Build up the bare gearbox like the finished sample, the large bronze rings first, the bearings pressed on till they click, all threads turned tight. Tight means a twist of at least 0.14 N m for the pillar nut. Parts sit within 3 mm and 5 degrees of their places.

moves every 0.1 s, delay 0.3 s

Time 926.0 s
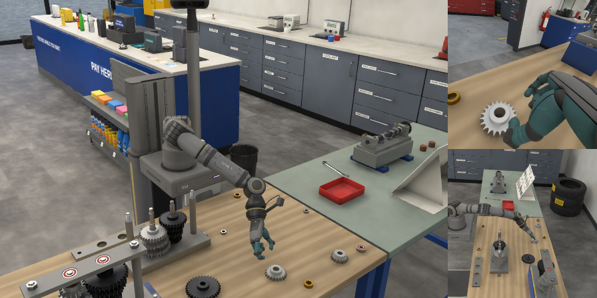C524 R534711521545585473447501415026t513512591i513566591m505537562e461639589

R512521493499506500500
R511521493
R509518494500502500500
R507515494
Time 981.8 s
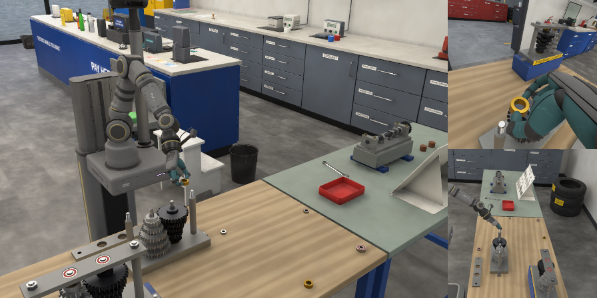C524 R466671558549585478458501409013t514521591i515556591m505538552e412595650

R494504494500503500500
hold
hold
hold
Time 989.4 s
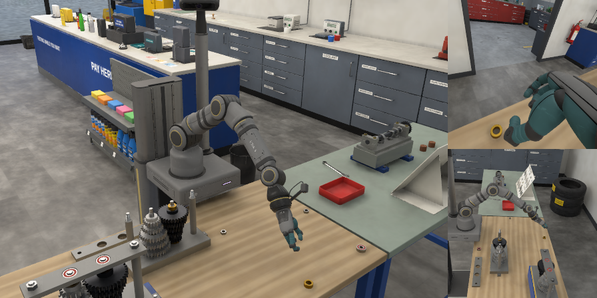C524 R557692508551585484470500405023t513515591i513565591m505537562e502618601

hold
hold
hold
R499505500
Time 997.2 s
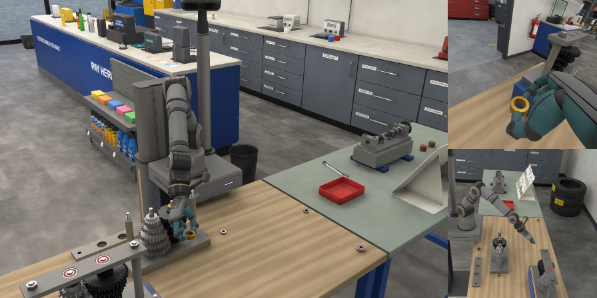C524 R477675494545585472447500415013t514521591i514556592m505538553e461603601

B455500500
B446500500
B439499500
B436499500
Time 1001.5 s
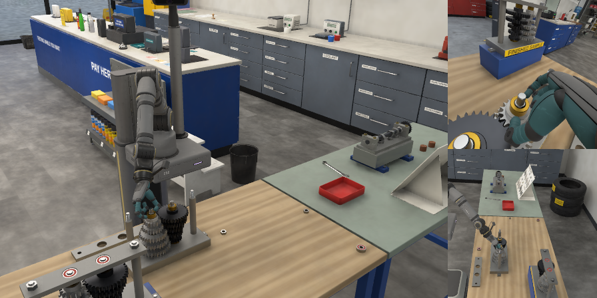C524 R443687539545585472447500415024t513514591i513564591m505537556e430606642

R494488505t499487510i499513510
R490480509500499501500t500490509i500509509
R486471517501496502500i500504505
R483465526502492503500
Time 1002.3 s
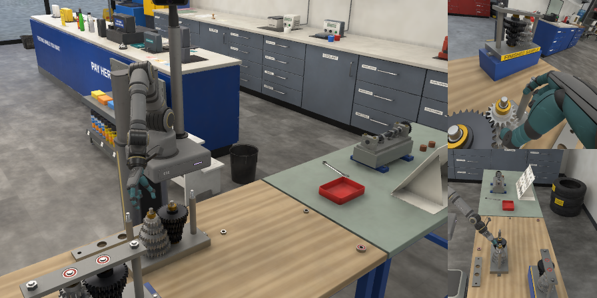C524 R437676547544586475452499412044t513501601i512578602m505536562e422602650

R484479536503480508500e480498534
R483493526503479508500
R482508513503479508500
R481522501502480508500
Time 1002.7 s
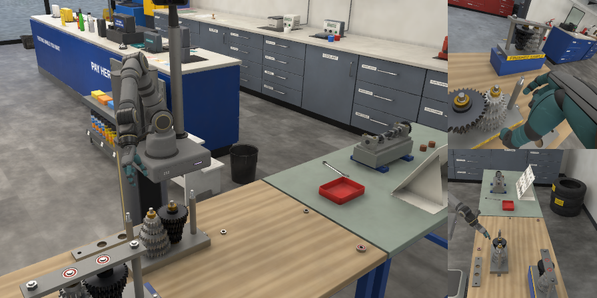C524 R431665562539591487471499404044t513500601i512578602m505536562e414597666

R481533493501480509500
R480539490500480509500
R481541489499480509500
R481540489499481509500
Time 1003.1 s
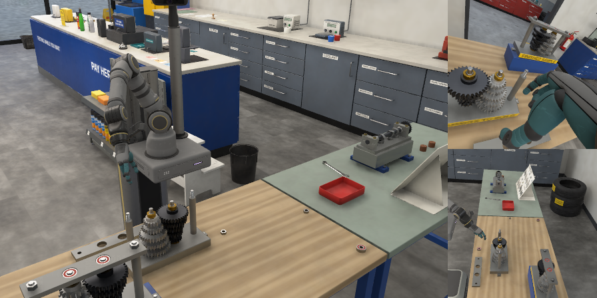C524 R424668567531595498496500400044t513500601i512578602m505536562e404600669

R481540490498481509500
R481540490498481509500
R481541490497481509500
R481540490496481509500
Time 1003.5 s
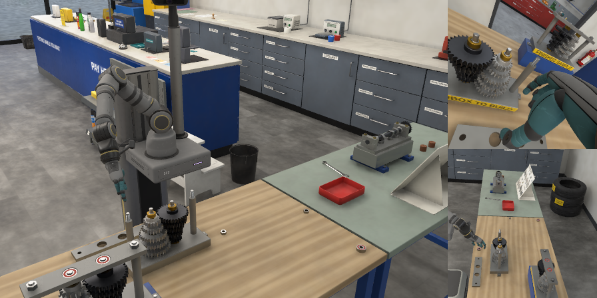C524 R416683563520598504521500402044t513500601i512578602m505536562e392610661

R482539491496481508500
R483535492496483507500
R486529493496486506500
R490521495497490505500
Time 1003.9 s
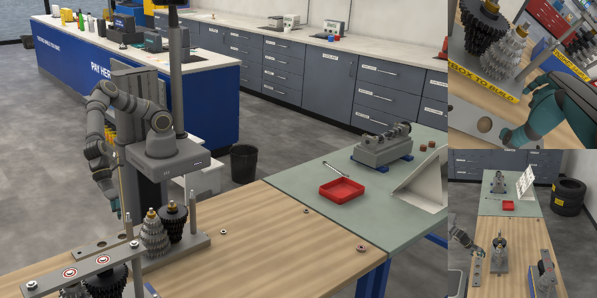C524 R409698560508600504544500410044t513500601i512578602m505536562e384622654

R494513496498494503500
R498506498499497502500
hold
hold
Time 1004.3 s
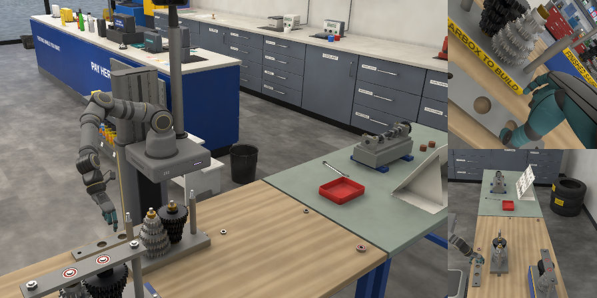C524 R404708557501600500559500419044t513500601i512578602m505536562e380633650

hold
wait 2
Rt500499501i501502501m500500503
Rt500496502i503505502m499503517
Rt500492503i505507503m499517534
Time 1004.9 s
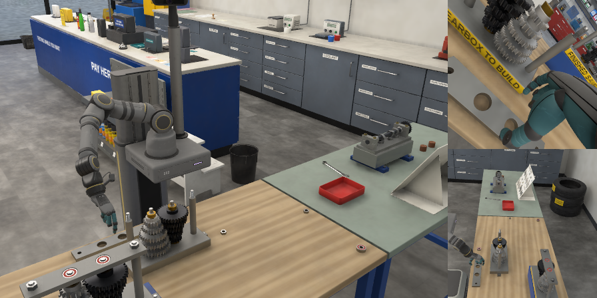C524 R403709557500600500560500420044t513500601i512578602m505536562e380634649

Rt502491501i505506502m500545539
Rt500494500i505505500m501546526
Rt500496499m501537510
Rt499498500m501519501
hold
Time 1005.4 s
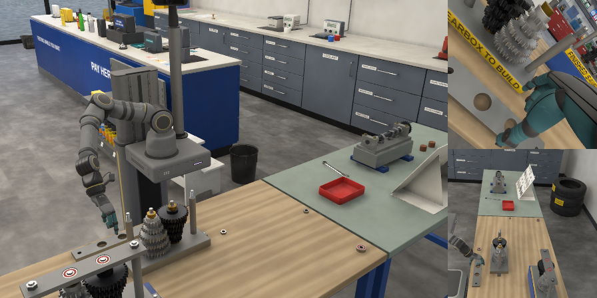C524 R403709557500600500560500420063t513493604i517586605m504550595e380634649

Ri500501500m500504500
hold
hold
hold
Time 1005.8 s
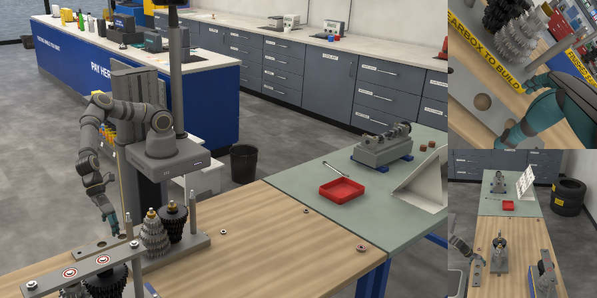C524 R403709557500600500560500420081t513489603i520589604m505588606e380634649

hold
R501504500t500509501i500495501m500495500
R501509500i500490501m500489500
R502516500t500508501i500494501
R502521500t500504500i500495500m500496500
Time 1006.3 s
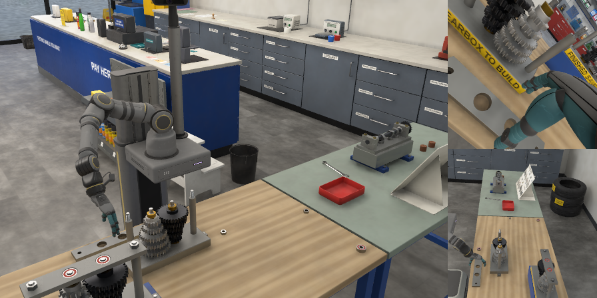C524 R403709557500600500560500420081t512490603i520589604m505590606e380634649

R502525501500501500500t500505501m500499500e496515496
R501525501t501517501i500492501m500494500
R501522500t500503500i500499500m500499500
R501517500t500512500i500495501m500494500
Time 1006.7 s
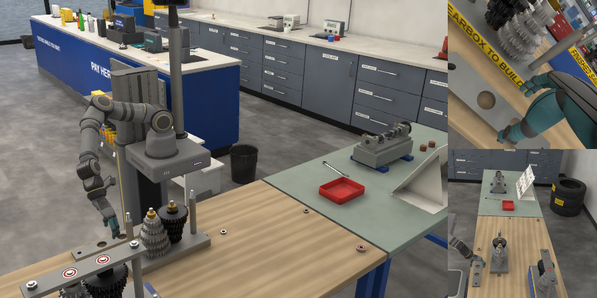C524 R404714557500600500560500420069t513499604i520581605m505580606e379636648

R501512500t500492499i500502499m500502500
R501508500
Rt500490499
Rt500495500
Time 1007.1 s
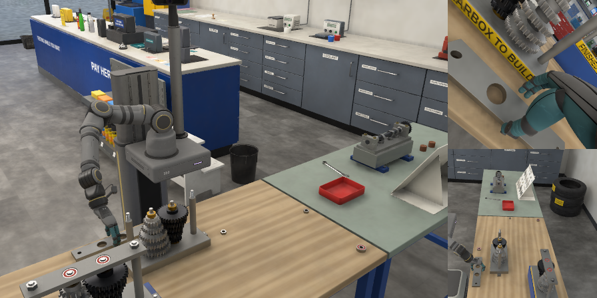C524 R404722557500600500559500419057t513508605i520577606m505577606e378641647

Rt500498500
Rt500505500i500494500m500495500
R501501500501500500500t500504500
Rt500504500i500494500
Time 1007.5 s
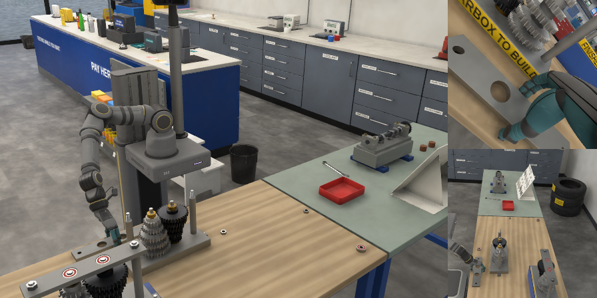C524 R404724557500600500559500419066t513500605i520578605m505578605e378642646

Rt500504500i500494500m500495500
Rt500504500i500494500m500495500
Rt500504500i500495500
Rt500504500i501500500m500495500
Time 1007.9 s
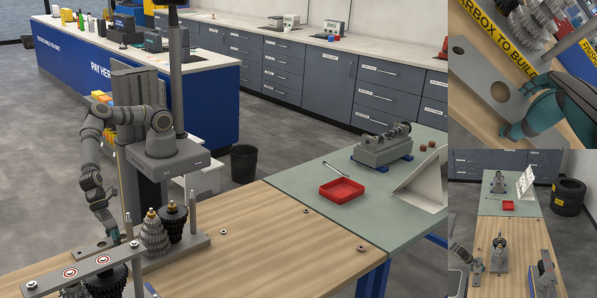C524 R404724557500600500559500419057t513504605i520572605m505575605e378642646

Rt500504500i500501500m500495500
Rt500499500m500495500
Rm500498500
R500500500t501516499i499491500m500493499
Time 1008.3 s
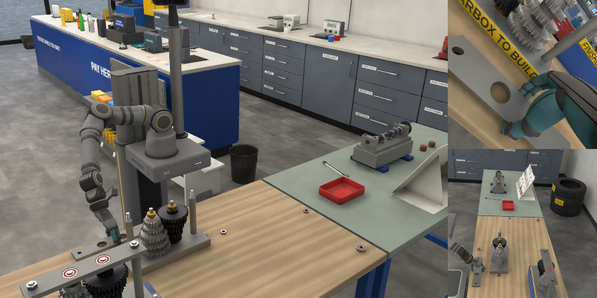C524 R404724557500600500559500419050t513507605i520570605m505571605e378642646

Rt502533493i499483498m500485496
Rt504544484i498477495m500478493
Rt504542485
Rt504543484i498475494m499477493
hold
R500499500
R500497500
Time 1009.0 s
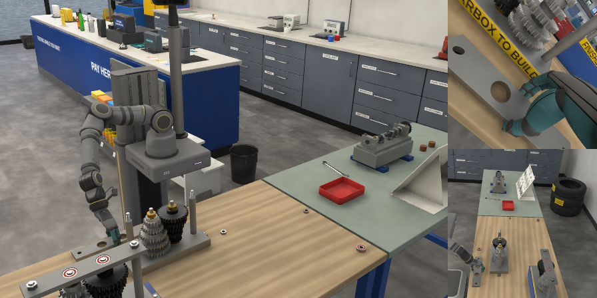C524 R404724557500600500559500420045t513511605i519569605m506569605e378642646

R501491499
R504483498
R509472497
R515461496
R520452495
R524446494
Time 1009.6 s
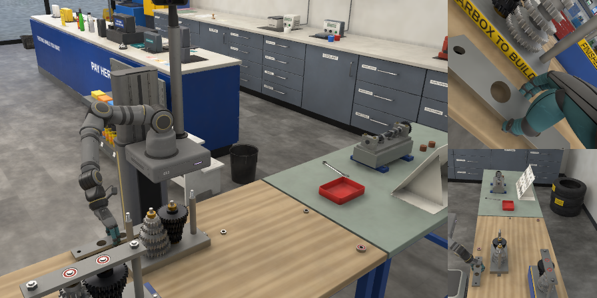C524 R404722557500600501559501419045t513510605i519568605m505568605e379641647

R526444494
R526443493
R527443492
R527443492
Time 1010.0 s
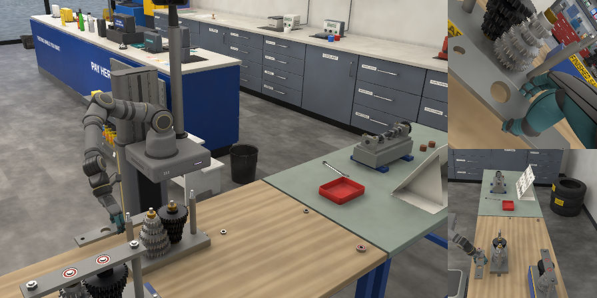C524 R410706556500600500559500419045t513510605i519568605m505568605e382631647

R529446492e517482498
R532452492
R538462490
R545474488
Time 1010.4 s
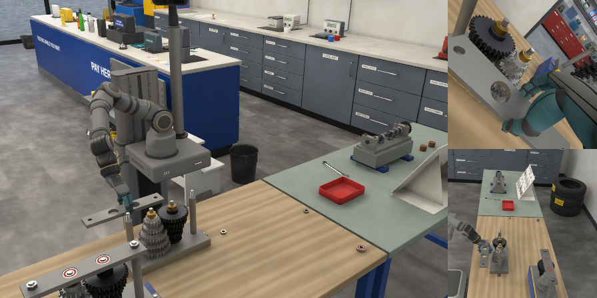C524 R420686553500600500559500419045t513510605i519568605m505568605e389621647

R549486487
R549493487
R542497489
R531498492
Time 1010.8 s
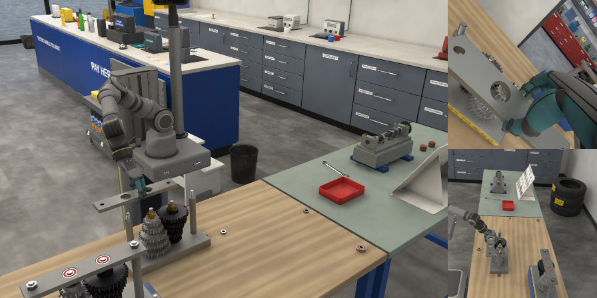C524 R433672550500600501559501419045t513510605i519568605m505568605e396617644

R519499495
hold
hold
hold
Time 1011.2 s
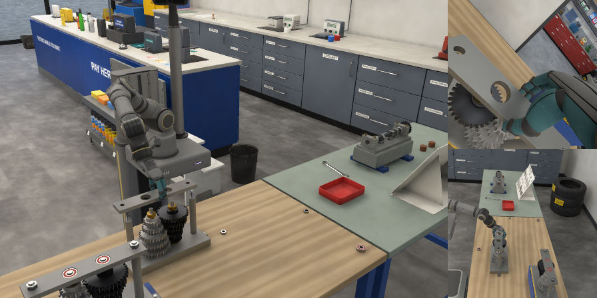C524 R448670546500600501559501420045t513510605i519568605m505568605e405617638

hold
Rt503543483
hold
R500498501
R500498501500501500500
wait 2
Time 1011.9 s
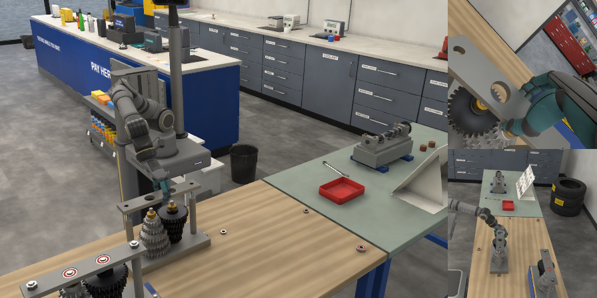C524 R450671545500600500559500419045t513511605i519568605m505568605e406617638

hold
R501500500
R501503500500499500500
R501506500
R501509500
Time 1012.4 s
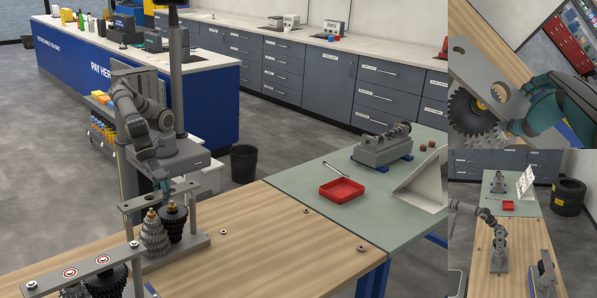C524 R450671545500600500559500419045t513511605i519568605m505568605e406616638

R501511500
R501512500
R500512500
R500511500
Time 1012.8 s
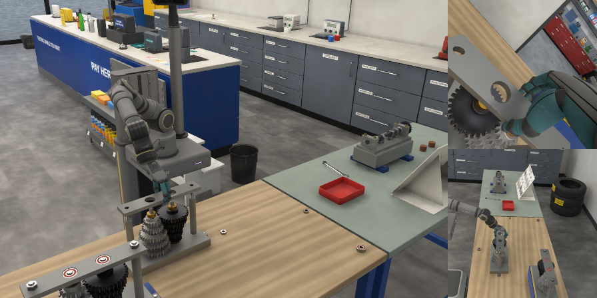C524 R451673545500600501559500419045t513511605i519568605m505568605e406617637

R501510501
R501509500
R500506500
R500504500
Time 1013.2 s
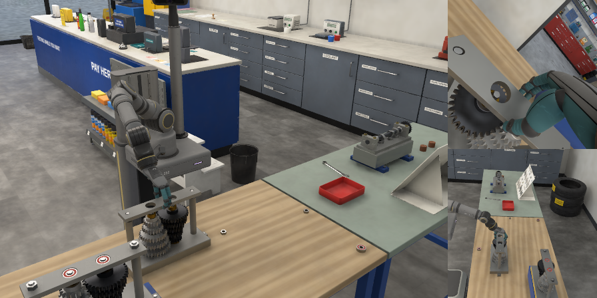C524 R451678545500600501559500419045t513511605i519568605m505568605e405618637

hold
hold
R500501500500499500500t502534491i499481497m500482496
Rt500512499i500494500m500494499
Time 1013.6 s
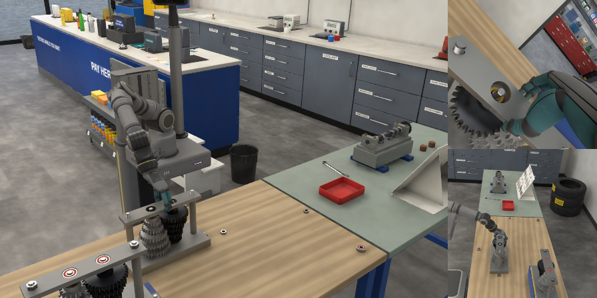C524 R451681545500600500559500419045t513511605i519568605m505568605e405619636

Rt500499500i500501500m500501500
Rt500499500i500501500m500501500
Rt500499500i500502500m500502500
Rt500499500i500502500m500502500
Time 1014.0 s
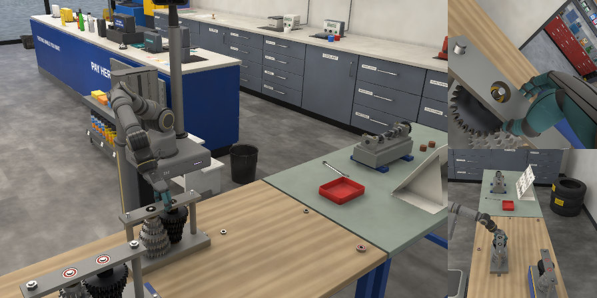C524 R451681545500600500560500420047t513509605i520569605m505569605e405619636

Rt500495499i500505500m500505500
Rt500491499i500509500m500509500
R501499500t500494500i500507500m500507500
Rt500497500i500503500m500503500
Rt500501500i500498500m500498500
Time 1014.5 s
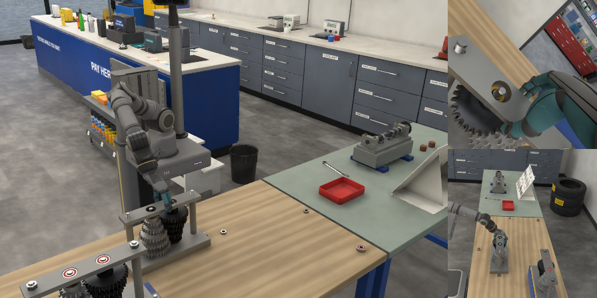C524 R451681545500600500560500420053t513507605i520572605m505572605e405619636

R500496500t500502500i500497500
R500492501
R500487506
R500484513500498500500t500504500i500498500m500497500e494491512
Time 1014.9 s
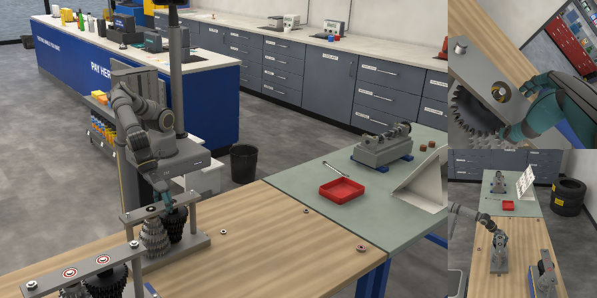C524 R451681545500600500560500420065t513501604i520578605m505578605e405619636

R499483525500496500500t500506500i500496500m500495500e489487521
R498486537500495500500t500506500i500496500m500495500e486483530
R497493548500494500500t500505500i500496500m500495500
R497501554500493500500i500496500m500496500
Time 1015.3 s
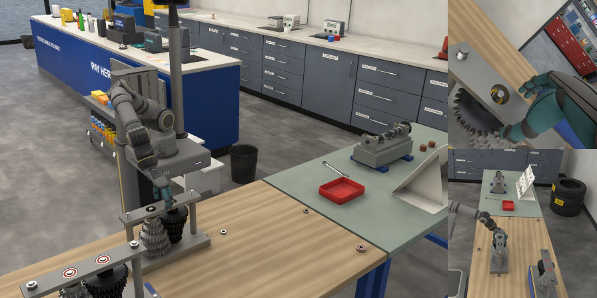C524 R451677547500600500560500420061t513503604i520576605m505576605e404617638

R497512552501492500500t500511500i500495500m500495499
R498522548501493500500t500501500i500499500m500499500
R499534540501494500500t500509499i500496499m500495499
R499544535501495500500t500496500i501500500m500501500
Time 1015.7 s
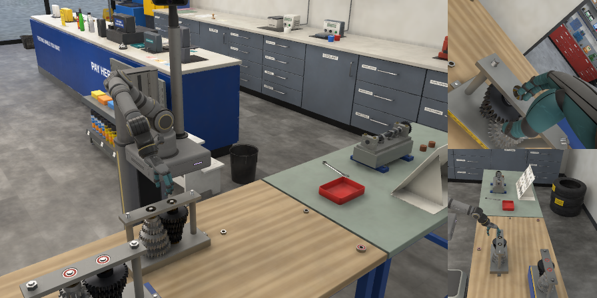C524 R450674563500600499566499425049t513509604i520571605m505570605e399610650

R499550531501495500500
R499552529501496500500
R499549526500496500500
R499543522500497500500
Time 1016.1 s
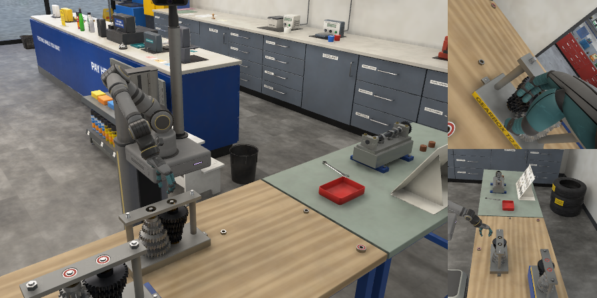C524 R449685578500600499572500430039t513515604i520567605m505566605e395609659

R500532517500497500500i499500500
R500521511
R500511506501499500500
hold
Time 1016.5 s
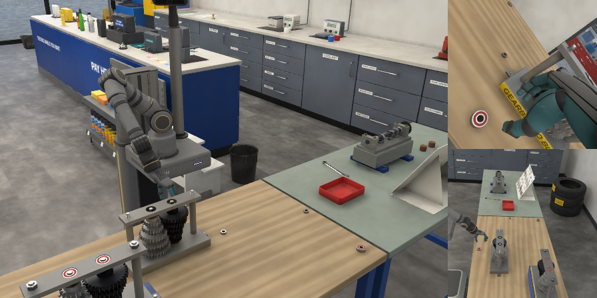C524 R448703588500600500575500434046t513510604i521569605m505568605e392612658

hold
hold
hold
hold
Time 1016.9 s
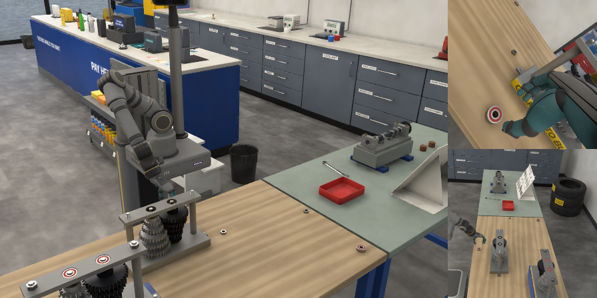C524 R448708591500600500576500435046t513510604i520569605m505568605e391613656

R500500499
R501500498
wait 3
R500504500
R501509501
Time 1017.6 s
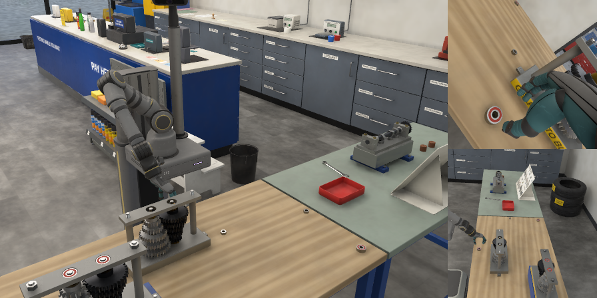C524 R448708591500600500576500435046t513510604i520569605m505568605e392613656

R502516503
R503522504
R503525503499500500500
R502525502
R501522502
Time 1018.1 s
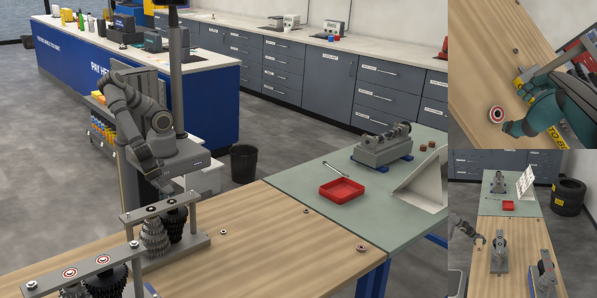C524 R449711591500600500576500435046t513510604i520569605m505568605e392614654

R500517501
R500512500
R500508499
hold
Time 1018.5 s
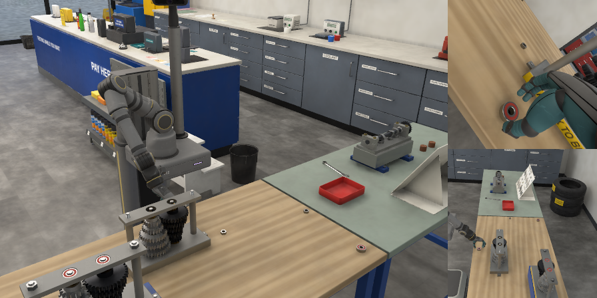C524 R449720592500600500576499435046t513510604i520569605m505569605e394616648

hold
hold
Rt500503500i500497500m500498500
R501500500t500505500i500495500m500496500
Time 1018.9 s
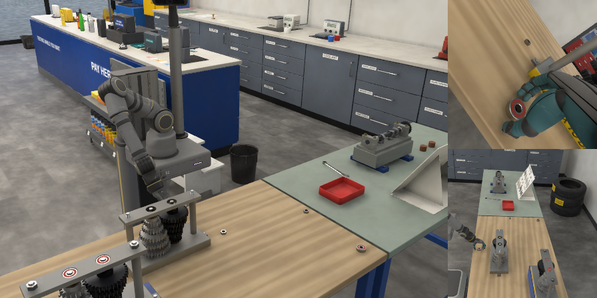C524 R449724592500600500576500435046t513510604i520569605m505569605e394618646

Rt500505500
Rt500505500i500495500m500496500
Rt500504500i500495500m500496500
Rt500504500i500495500m500496501
Rt500504500i500495500m500496501
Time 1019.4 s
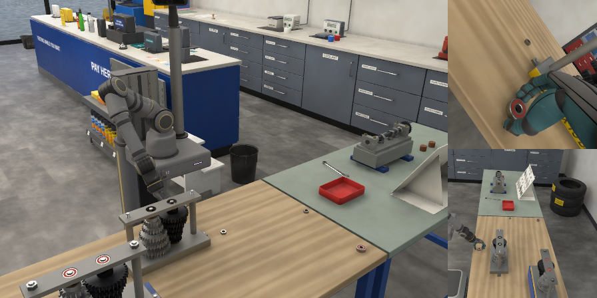C524 R449724592500600500576500435038t513514604i520564605m505565605e395617646

Rt500504500i500495500m500496500
Rt500504500i500495500m500495500
Rt500499500i501500500m500494500
Rt500502500i500498500m500499500
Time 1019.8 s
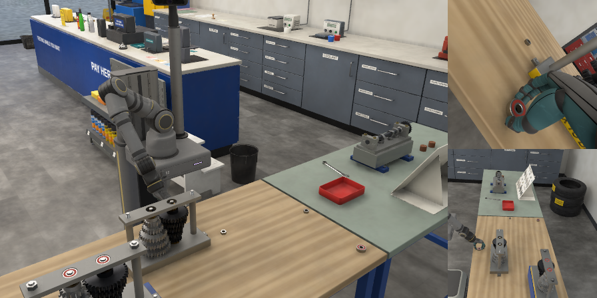C524 R449724592500600500576500435029t513518604i520559605m505561606e395617646

Rt500507499i500496499m500498499
Rt501512497i499494498m500497498
Rt501512497m500496498
R500499499t501513497i499494498m500495498
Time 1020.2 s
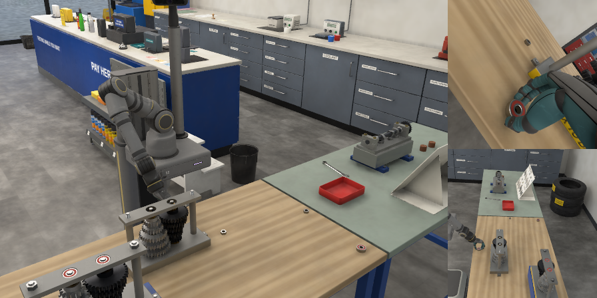C524 R449724592500600499576500435027t513518605i520557606m505558606e395617646

R500497499i499493499
R500493499t500511498
R501485497500502500500
R502476494500505500500
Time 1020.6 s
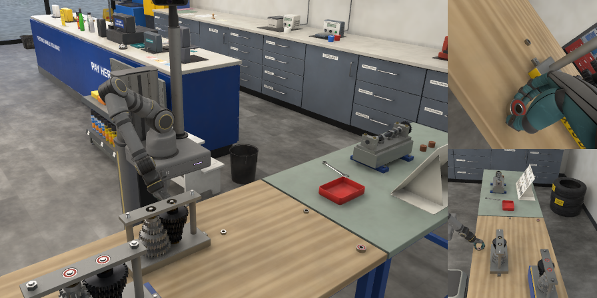C524 R449724592500600500576500435025t513520604i520557605m505558605e395617646

R503463489500509500500
R504452483500512500500
R505444479500515500500
R505441477501516500500
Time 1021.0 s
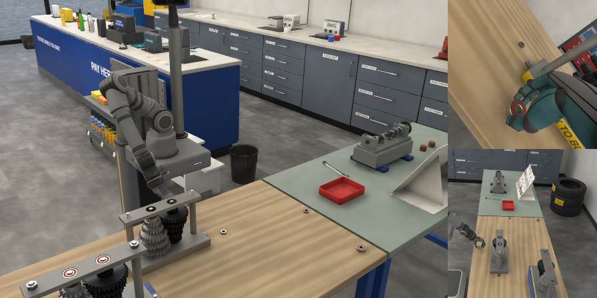C524 R450718591500600500574500432025t512520604i520556606m505558605e395615648

R505439476501517500500
R505439475500517500500
R506441474500517500500e529483517
R507446472500516500500t502512497e526488508
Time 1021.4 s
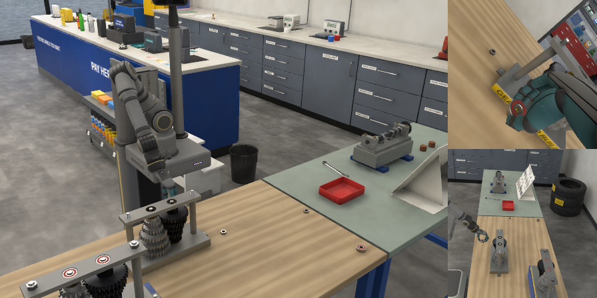C524 R451698584500600500560500420025t512520604i520556606m505558605e403604657

R508458465500513500500
R509471457500509500500
R510486450499505500500
R510497449499503500500t501510498i499494498
